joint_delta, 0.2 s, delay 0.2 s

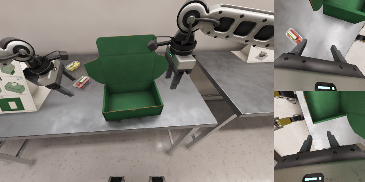R joints 95 38 -87 106 -84 95 -28, 418 -130 203, 0 0 -100, 99 11 0, 50. L joints 86 70 -91 103 -87 67 -46, 464 302 130, 21 -25 -95, -96 -22 -15, 82. Torso joints 427. Base. Head 0 48. Camera 119 0 479, 67 0 -74, 0 -100 0

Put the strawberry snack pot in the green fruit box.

R500500500500501501500500 L494449470356484410744500 T499
